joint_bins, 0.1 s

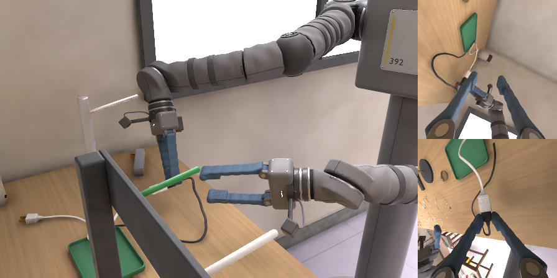R joints 85 -11 99 70 79 115 -74, 659 -359 94, 25 43 -87, -36 -79 -50, 20. L joints 43 -5 -32 62 89 -43 59, 710 -188 171, 45 -88 -14, 30 1 95, 50. Camera 1201 241 575, -68 -60 -42, -66 75 -1

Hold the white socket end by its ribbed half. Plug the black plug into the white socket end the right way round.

124 123 121 131 130 116 134 2 128 129 128 130 127 128 130 103
